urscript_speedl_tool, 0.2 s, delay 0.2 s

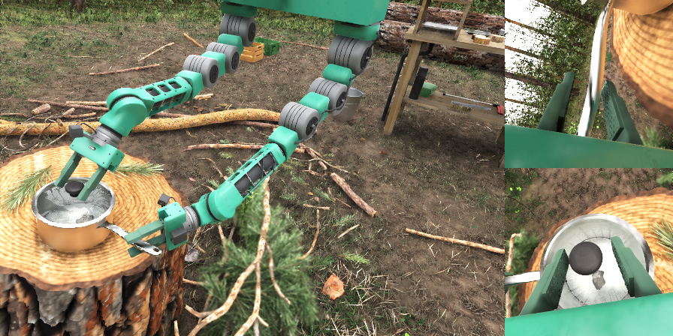R -395 497 610, -43 64 -64, -89 -19 41, 60. L -243 577 520, -79 5 -61, -1 100 10, 38. Camera 1252, 4 55 84, 100 -7 0

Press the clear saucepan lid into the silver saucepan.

speedl(in_tool([0.003, 0.001, -0.087, 0.00, 0.00, 0.00]), a=5) # right
rq_move(108) # right
speedl(in_tool([0.004, 0.001, -0.070, 0.00, 0.00, 0.00]), a=5) # left
rq_move(161) # left
